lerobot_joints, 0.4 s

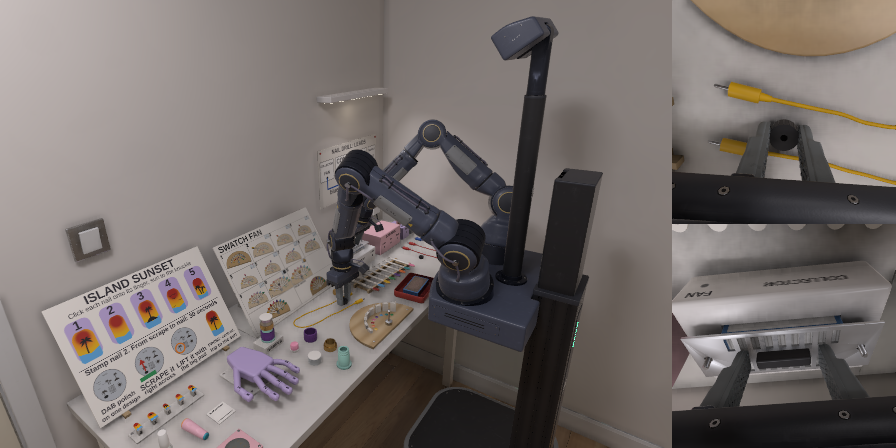R joints -21 57 -1 88 -51 32 60, 581 -33 890, 36 -1 -93, 2 100 0, 64. L joints 10 49 6 107 -49 33 31, 444 215 816, 0 0 -100, 11 99 0, 25. Torso joints 557. Base. Camera -295 1213 1595, 56 -74 -37, -80 -59 -3
{"right_j1.pos": -20.7, "right_j2.pos": 56.6, "right_j3.pos": -1.5, "right_j4.pos": 87.6, "right_j5.pos": -51.1, "right_j6.pos": 31.8, "right_j7.pos": 60.5, "right_grip.pos": 58, "left_j1.pos": 9.8, "left_j2.pos": 48.6, "left_j3.pos": 5.7, "left_j4.pos": 106.8, "left_j5.pos": -49.4, "left_j6.pos": 32.5, "left_j7.pos": 31.4, "left_grip.pos": 23, "t1.pos": 557.2, "forward.pos": 0.0, "left.pos": 0.0, "turn_left.pos": 0.0}

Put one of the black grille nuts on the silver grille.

{"right_j1.pos": -20.1, "right_j2.pos": 54.5, "right_j3.pos": -0.3, "right_j4.pos": 87.9, "right_j5.pos": -50.2, "right_j6.pos": 33.5, "right_j7.pos": 58.4, "right_grip.pos": 40, "left_j1.pos": 9.7, "left_j2.pos": 46.3, "left_j3.pos": 7.0, "left_j4.pos": 107.0, "left_j5.pos": -47.6, "left_j6.pos": 34.7, "left_j7.pos": 30.6, "left_grip.pos": 0, "t1.pos": 557.3, "forward.pos": -0.1, "left.pos": 0.1, "turn_left.pos": 0.0}
